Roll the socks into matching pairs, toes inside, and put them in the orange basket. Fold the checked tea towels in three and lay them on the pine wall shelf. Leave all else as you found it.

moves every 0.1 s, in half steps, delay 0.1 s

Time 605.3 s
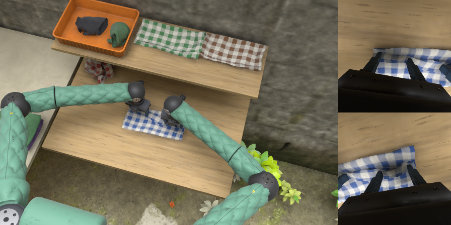C563 R513923454502600507596500472068e595860356 L471923471502600507590501457069e348851439

R499482498 L499482498
R499472498498500501500 L498474499499500502500
R499468498498498501495e493488512 L497472497499500502497
R499474498498492501500e493488512 L499478496498506501500
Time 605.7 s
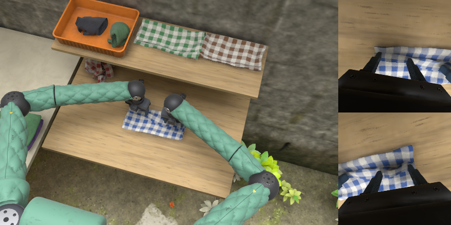C563 R513919454501600506596500472071e596859356 L471919471501600506590501457069e348850439

R499482496498484499489e493490512 L499486496498514501492
R499492496498474499500 L501492496499524502500
R499492498498466499495 L501492496501532502494
R499494496498462499500 L501494496500534500500e511496503
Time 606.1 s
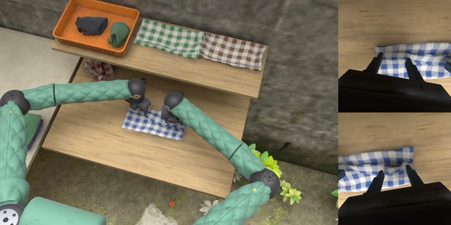C563 R513916454501600505599500483060e596856356 L471917471501600505586502448061e348848440

R498494494499460498494 L500496494498534501494
R498494494500460500500 L501496491499534502500
R501494496498460501495 L501496491499536502495
R501494496498462499500 L501494491500534500500
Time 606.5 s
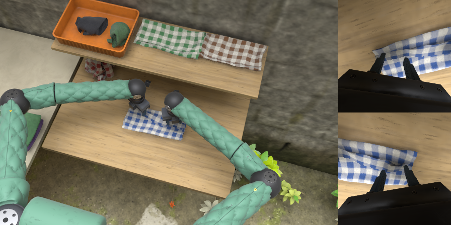C563 R513916453500600504599499515044e596854356 L472917470501600504568502426044e348847440

R499496496499462498494 L501496491500534500494
R498496494499460498500 L501496491499534502500e516498504
R498496494498460499495e495492510 L504496493499534502494e518494505
R499496496498460499500 L503496495500534500500
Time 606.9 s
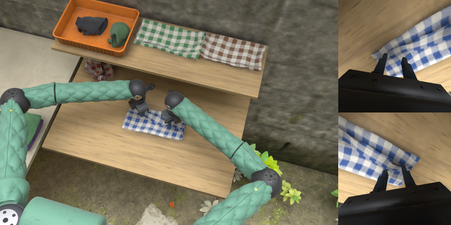C563 R513915452500600503590498543033e597853356 L473916468501600503547502412032e349846441

R499496496498462499495 L502498493500534500495
R499496496500462500500 L501496496499534502500
R499496498500464500497 L503496495499532502497
R499498498500468500500 L503498497500530500500
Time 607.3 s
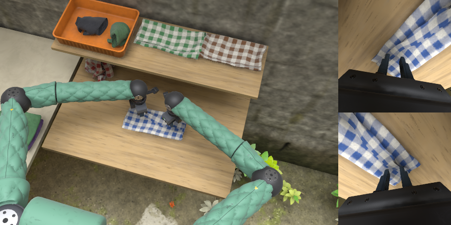C563 R513915452500600502575499566025e597851357 L473916468500600502524502403024e350844441

R498500499498468499496 L503500497500530500496
R497500497498470499500 L501500498498530501500
R496500499500470500496 L503500497498528501496e513500502
R498502499500470500500 L503502497500528500500
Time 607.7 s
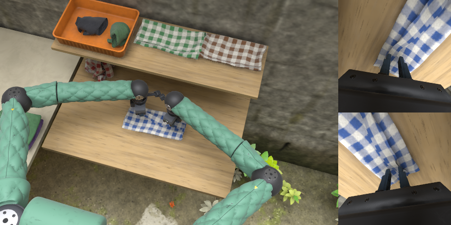C563 R513916452500600501558499582017e597850357 L474917467500600501502501400016e351844441

R498504499500470500496e490498514 L504502499500528500496
R497504497498470501500 L501504498500528500500
R496502499500470500500 L501504498500528500500
R496502499500476500500 L501504498500524500500
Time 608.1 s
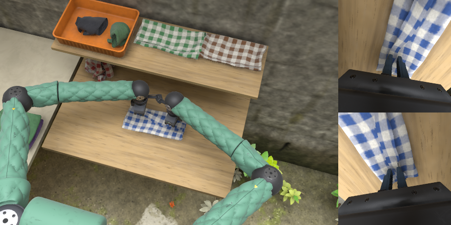C563 R513917452500600500541500591013e597849358 L475918467501600501485501401012e352843441

R498500499500484500500 L502500499500516500500
R498498499500490500500 L500498500500508500500
R498498499500496500503 L498498499500502500503
L498498499
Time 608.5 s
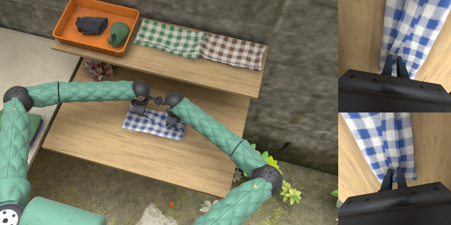C563 R512918452500600500528500596013e596849358 L476919467500600500472501404012e353844442

L498498499500500500500
R499496498500500500495 L499496498500500500495
hold
hold
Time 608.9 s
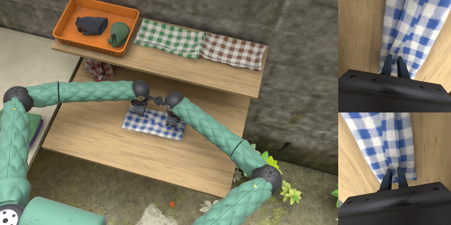C563 R512918452499600500528500596013e596849358 L476919467500600500472500404010e353844442

hold
R494498487 L495498489
R492502480499500498500 L492500481
R491504478 L492502481
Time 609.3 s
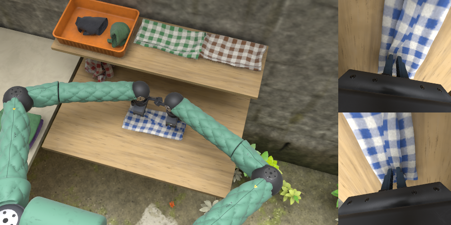C563 R512918451500600500528500596011e597849358 L475919466500600500472500404010e352844441

R495506483 L495504485
R496508489 L496506489
R498512492 L498508492
R497514497 L497512497
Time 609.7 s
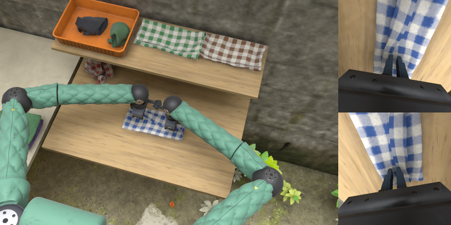C563 R511920448500600500528500596011e597850357 L474920463500600500472501404010e351845441

R499514496 L497514497
R499508498
hold
hold
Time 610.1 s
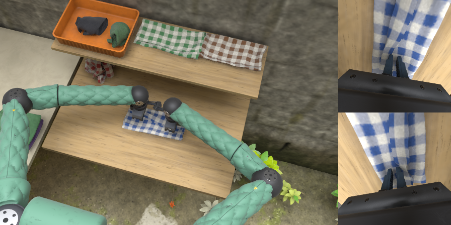C563 R511923448500600499528500596011e597852356 L474923463500600500472500404010e351846441

R498496499
hold
hold
R499498498 L499500498
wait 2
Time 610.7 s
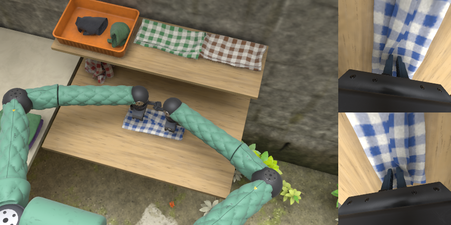C563 R511923448500600500528500596011e597852356 L474923463500600500472500404010e351846441

R498498499 L498498499
L498500499
R498498501502500499509 L500500500500500500509
R501498504 L502500506
R502498508500500500518 L502498508500500500515
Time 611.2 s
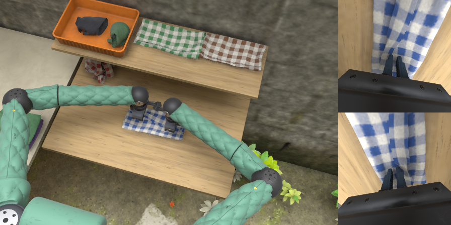C563 R511923448500600500528500596011e597852356 L474924463500600500472500404010e351847441

R500498508 L500498508
R500498508500500500509 L500498508500500500508
R502498508 L500500508
R503498510500500500508 L503498510500500500509
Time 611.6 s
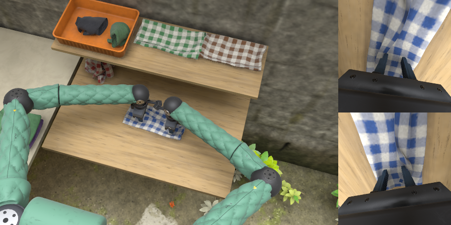C563 R512923450500600500528500596038e596852357 L475924465500600500472500404036e352847441

R501498510 L503498510
R500498508500500500509 L500500508500500500509
R500498508 L500498508
R502498508499500498509 L500498508500500500509
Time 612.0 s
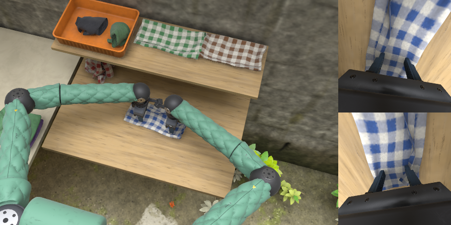C563 R512923452500600500528500596054e596852358 L476924467500600500472500404054e353847441

R502498508 L501500510
R502498508500500500509 L500498508500500500509
R501498510 L500498508
R500500508502500499509 L502498508500500500509
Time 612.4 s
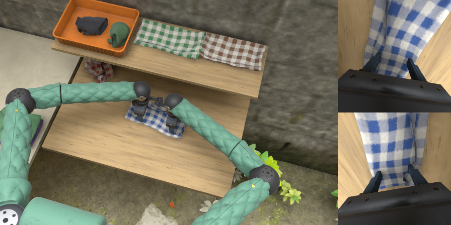C563 R513923454500600500528500596072e595852359 L476924470500600500472500404071e354847441

R502500508 L503498510
R502498508500500500509 L502498508500500500510
R503498510 L500498508
R502500506 L500500506
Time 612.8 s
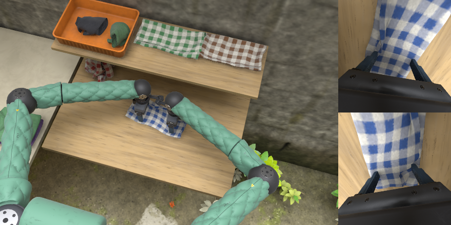C563 R513923456500600500528500596089e594852360 L477923472500600500472500404090e355847441

R501498502
L500498500
hold
hold
hold
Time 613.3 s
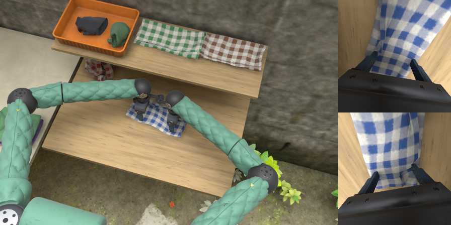C563 R514923457500600500528500596089e594852360 L477924473500600500472500404090e356847442

R499490498502500499500 L499490498502500499500
R499480498504500499500 L499482498
R499470498506500498500 L499474498504500499500
R499464498506502498497 L498470499506498498497
R499470498506510498500 L498474499508490498500
